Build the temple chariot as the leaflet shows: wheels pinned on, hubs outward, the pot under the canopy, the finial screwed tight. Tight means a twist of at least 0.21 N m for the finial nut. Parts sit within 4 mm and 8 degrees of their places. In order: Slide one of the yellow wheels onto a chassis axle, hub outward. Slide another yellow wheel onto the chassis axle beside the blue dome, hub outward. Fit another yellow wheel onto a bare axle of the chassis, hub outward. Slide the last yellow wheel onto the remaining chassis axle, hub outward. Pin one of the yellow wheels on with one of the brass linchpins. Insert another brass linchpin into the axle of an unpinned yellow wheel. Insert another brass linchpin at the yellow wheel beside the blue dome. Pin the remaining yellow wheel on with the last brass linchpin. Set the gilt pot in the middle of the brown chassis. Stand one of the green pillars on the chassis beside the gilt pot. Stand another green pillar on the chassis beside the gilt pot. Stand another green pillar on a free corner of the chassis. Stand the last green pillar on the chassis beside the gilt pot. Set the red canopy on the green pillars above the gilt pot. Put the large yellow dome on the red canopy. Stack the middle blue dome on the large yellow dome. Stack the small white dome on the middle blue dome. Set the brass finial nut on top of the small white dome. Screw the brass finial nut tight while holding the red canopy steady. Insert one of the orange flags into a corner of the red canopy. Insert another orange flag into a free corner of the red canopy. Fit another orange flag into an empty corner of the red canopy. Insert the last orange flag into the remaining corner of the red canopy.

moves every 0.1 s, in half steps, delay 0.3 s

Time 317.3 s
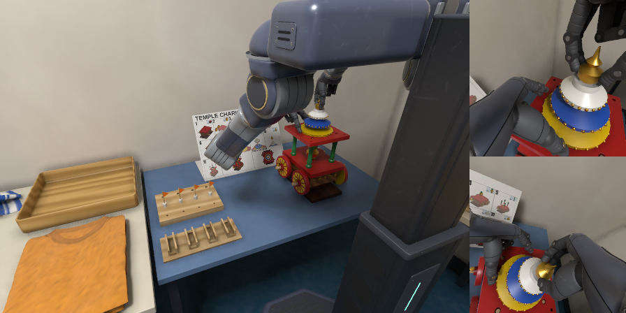C529 R582573485499600501515499599024t514528624i524567625m506567625r490543556l478542551e653514477 L570597491560576476454508411096t517510622i524396625m506393625r490460566l478461560e493584415

R500500500499458497500t501498499i500505500m500504500e546504474
R503500499498430499500t501496499i500505500m500506500r500499502l500499501
R505500498498414499500t501496500r500497503e599528430 Lt500498500
R505500498500412500500t501496500r500498506l500499504e585516426 Lt496498500
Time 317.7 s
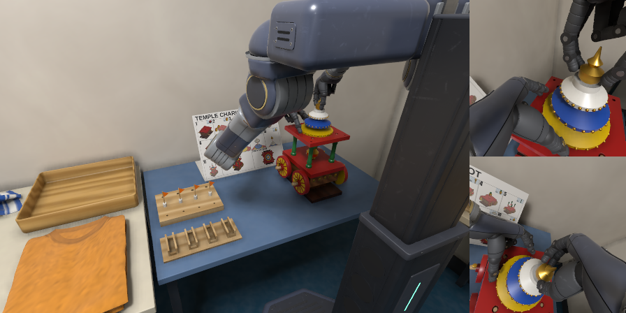C529 R582573485500600500501500600030t513524625i524569625m506569625r490543556l478542551e656515475 L570597491560576476454508411096t517510623i524396625m507394625r490460566l478461560e493584415

R501500498499414502500t501498501i500501501r500499504 Lt495498500
R500498500499418502500t501500500r500500503l501499506 Lt497498500
R499498502499422502500t500501500r500501504l501500503 Lt495498500m497505501
R500500500499422502500r500500504l500500503e512542488 Lt500498500e501500503
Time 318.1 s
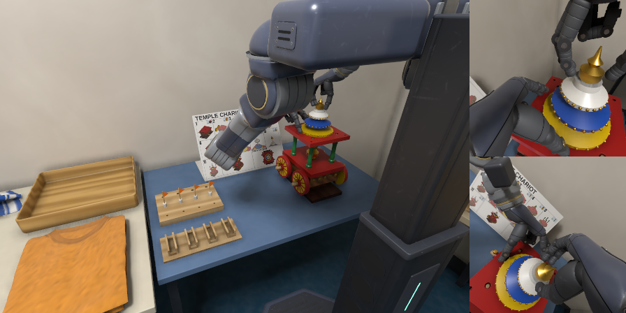C529 R582573485501600500443501582040t515519624i524573625m506574625r490540560l478540553e674517462 L571597491560576476454508411096t518510622i524396625m507394625r490460566l478461560e493584415

R500500500499420502500l500500502e500538504 Lt495498500
R500498500500416500500r500500502 Lm497505502
R498500499502410501500e465542539
R498502499500406500500 Lt497498501m497504502
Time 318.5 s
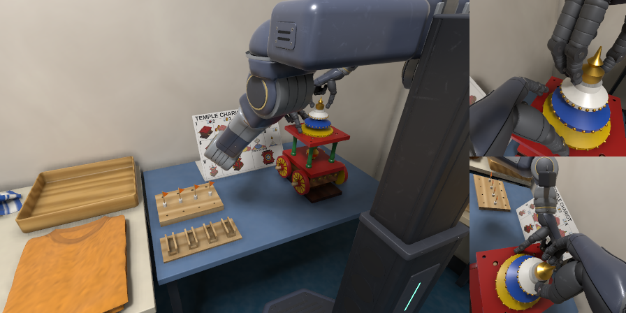C529 R582573485501600499406501535040t515520624i524574626m506574625r490540565l478540558e681525455 L571597491560576476454508411096t518510622i524396625m507394625r490460566l478461560e493584415

R498500499500402500500l501499501e440522560 Lt500498500
R498500499500402500500 Lt500498500
R500498500500402500500e424498561 Lt495498500
R500498500500408500500 Lm496504501
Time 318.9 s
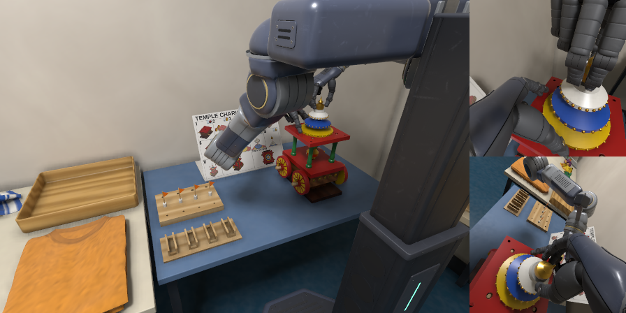C529 R582573485500600500405500468040t515520624i524574626m506574625r490541566l478540559e675534462 L571597491560576476454508411096t517510623i524396625m506394626r490460566l478461560e493584415

R501500498501444498500
R499500497501480498500
Lt495498500m496504500
hold
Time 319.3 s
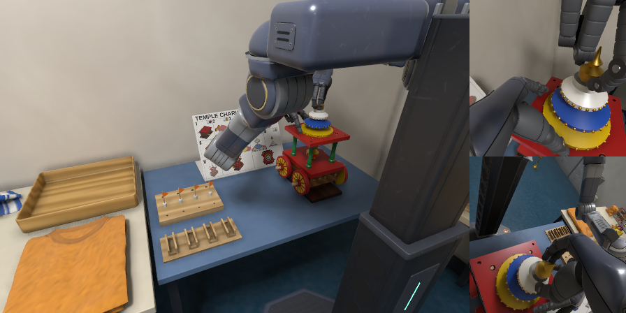C529 R582573486499600499443499418040t515520624i524574626m506574625r490541566l479539560e660535474 L571597491560576476454508411096t518510622i524396625m507394626r490460566l478461560e493584415

Rt500504500i500495500m500496500
Rt500505500i500494500m500495500
Rt500505500i500494500m500495500 Lt498498500m497504501
Rt500504500m500495500 Lt496498500
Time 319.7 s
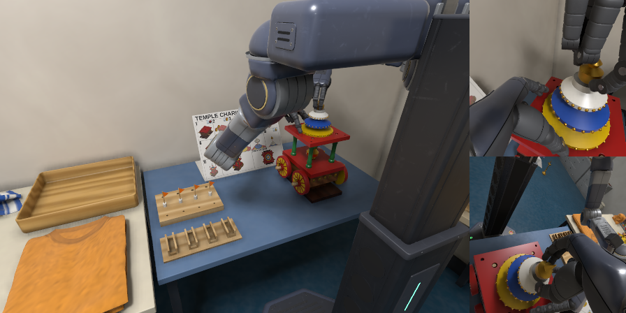C529 R582573485500600500451500413039t515520624i524574626m506574625r490541566l479539560e658535476 L571597491560576476454508411096t517510622i524396625m506394625r490460566l478461560e493584415

Rt500504500i500499500m500495500 Lt500498500
Rt500504500m500495500 Lt496498500
Rt500504500m500500499 Lt500499500
Rt500502499i499496499m500497499
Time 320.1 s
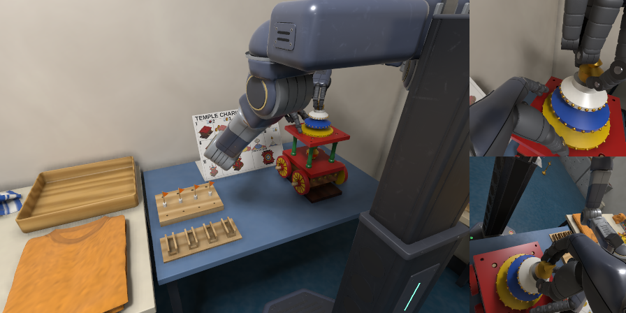C529 R582573485500600500450500413028t515526624i524569626m506568626r490541566l479539560e658535476 L571597491560576476454508412096t517510622i524396625m506393625r490460566l478461560e493584415

Rt501508498i499492498m500494498r500500498l500501498 Lt495498500
Rt501514496i499489497m499490497r500500497l500500497
Rt501516495l501500497
R500500500500502500500i498490497r500500497l501500497
R502500501500506500500m500491497r500500497
R500498500500516500500t502515496l500500498 Lt497499500
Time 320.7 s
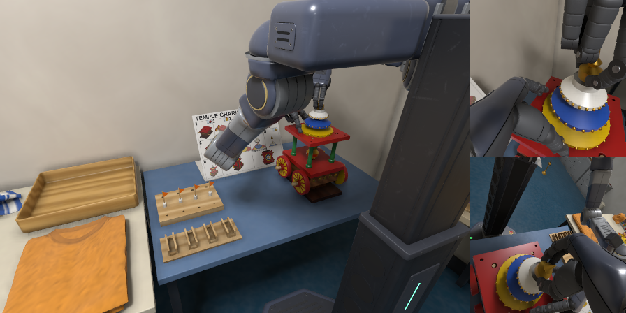C529 R582573485500600500450500413023t515528624i524567625m506566625r491540564l479539558e658535476 L571597491560576476454508412096t517509622i524396625m506393625r490460566l478461560e493584415

R500498500502528501500r499500497l500500498e525496485 Lt495499500
R501500498502556501500 Lm498505502
R503500499501586498500r500501497l500501498e566498452 Lt496499500
R503500499500600500500 Lt495499500
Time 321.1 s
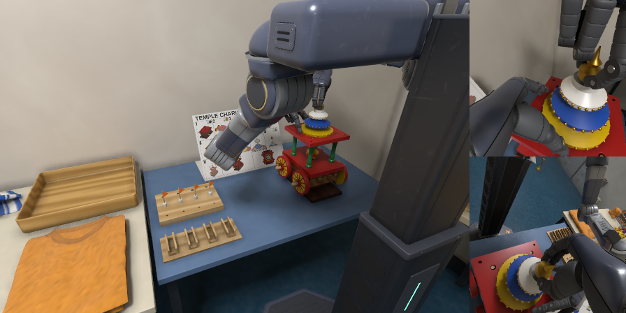C529 R582573485500600499443500418023t515529624i524567625m506565625r491540561l479539555e659535475 L571597491560576476454508411096t517509622i524396625m506393625r490460566l478461560e493584415

R501500498500600500500e567482439 Lt496499500
R501500498502598501500i499490498m500492497r499501498l500501499 Lt495499500
R498500499502596501500 Lt496499500
R498498499499588502500e526440466
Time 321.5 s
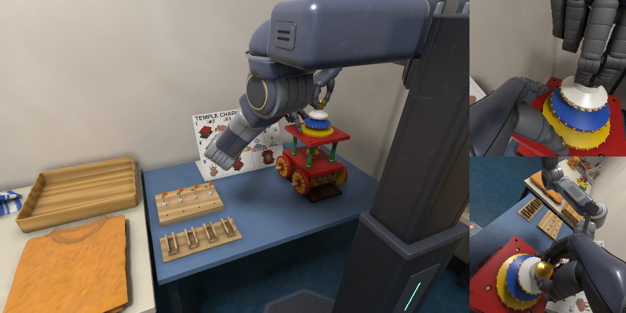C529 R582573485501600500405500467023t515528624i524567625m506565625r490541558l479540553e672535465 L571597491560576476454508411096t517510623i524396625m506394626r490460566l478461560e493584415

R499500497499578502500 Lt500500499
R497500496500574500500t501517495i498492498r500502499l500501499e497446496 Lt496499500
R497500496500576500500e484494519 Lt496499500
R496500498500578500500e470536543
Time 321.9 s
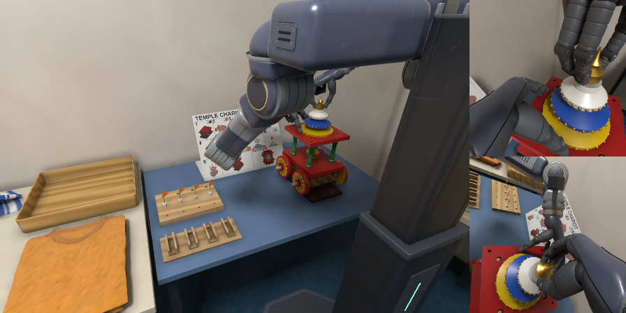C529 R583573485500600500406501535023t515528624i524566626m506564625r490542556l478541552e681525455 L571597491560576476454508411096t517510623i524396625m506394626r490460566l478461560e493584415

R497500501500582500500 Lt496498500m497504500
R496500500500586500500 Lt498498500
R496500498501592498500 Lt496498500
R496500500501598498500t504517495e387476581 Lt500498501
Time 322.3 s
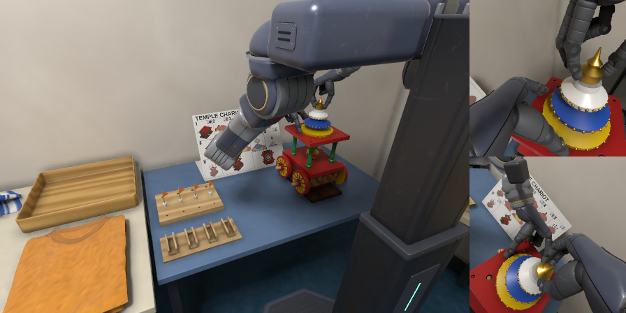C529 R583573485500600499441501580023t514528624i524566625m506564625r490543556l478542551e679522458 L571597491560576476454508411096t517510622i524396625m506394626r490460566l478461560e493584415

R496500500501582498500e398470559 Lt496498500
R497498501501542498500 Lt497498500
Rt507518495
Lt495498500
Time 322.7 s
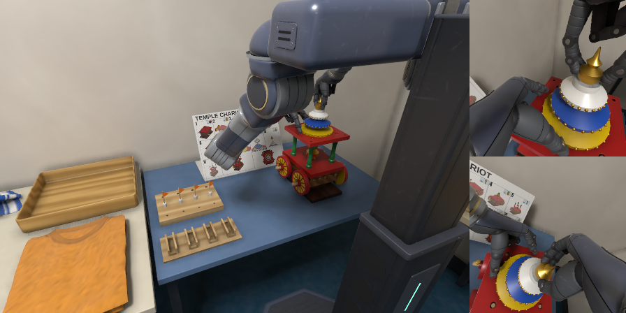C529 R582573485499600500505500600023t512527624i523565625m506564625r490543556l478542551e660518474 L571597492560576476454508411096t517510623i524396625m506394625r490460566l478461560e493584415

R498500499 Lt497498500
Lt496498500
R498500499500500500500 Lt498498501m498504502
Lt496498501
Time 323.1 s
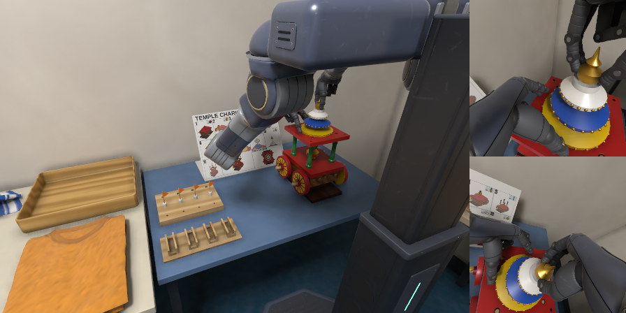C529 R582573485500600501515500599023t513527624i523565625m506564625r490543556l478542551e654515477 L571597491560576476454508412096t517510622i524396625m506394625r490460566l478461560e493584415

hold
Lt498498500
Rt504512497i499496498m500496498 Lt501499500m498504501
R497500501498498499500t501503500i500499500m500499500 Lt496498500
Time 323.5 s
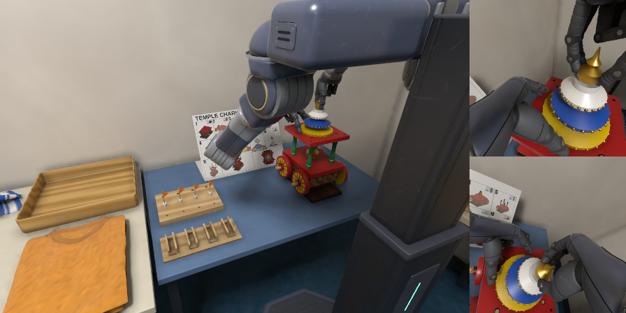C529 R582573485499600501515499599023t513527624i523565625m506564625r490543556l478542551e654515477 L571597491560576476454508412096t517510623i524396625m506394625r490460566l478461560e493584415

R497500501498494499500t500499500i500501500m500501500 Lt497498500
R497500501498486499500t500498500i500502500m500502500
R500500500499476497500t501497500i500504500m500504500 Lt495498500
R500500500501468498500t501496500i500506500m500507500r500499501l500500501 Lt496498500
R501500498500460500500t502495500i500506500m500507500r500498504l500498504e550506471 Lt498498500
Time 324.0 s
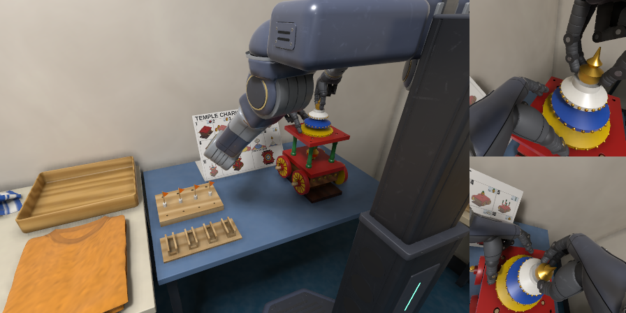C529 R582573485499600500512500599027t512524624i523566625m506565625r490543556l478542551e655515476 L571597491560576476454508412096t517510623i524396625m506394626r490460566l478461560e493584415

R503500499497444501500t502496500r500499503l500499503 Lt497498500m498504500
R503500499500438500500t502499500r500498506l501499504 Lt495498500
R503498499502462501500t501501500r500499504e541510467 Lt495498500
Rr500500504l501498504 Lt496498500m497504501
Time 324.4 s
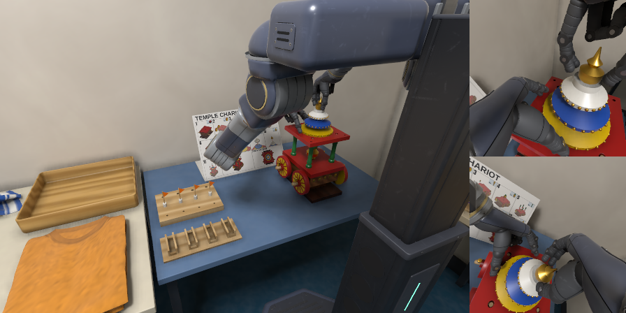C529 R582573485500600500484500599038t514520624i523573625m506573625r490542558l478541553e662516472 L570597491560576476454508411096t518510622i524396625m507394626r490460566l478461560e493584415

R498500499r500500502 Lt500498500
Rr500500502l501499503
Rr500500502l500500502 Lt495498500
Rr500500502 Lt496498500
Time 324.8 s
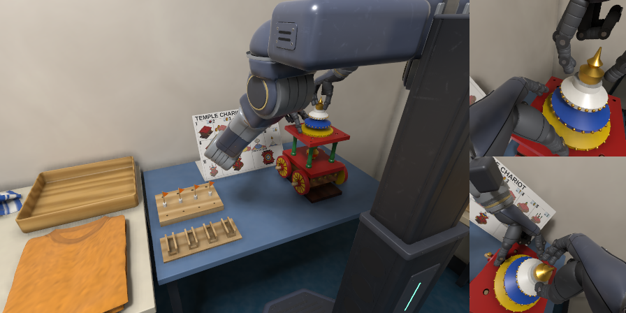C529 R582573485500600501461500592039t515520624i523574625m506574625r490541563l479539557e672519465 L571597491560576476454508411096t517510622i524396625m507394625r490460566l478461560e493584415

R502500496 Lt496498501
R500500496r500499501
Lt495497501
hold
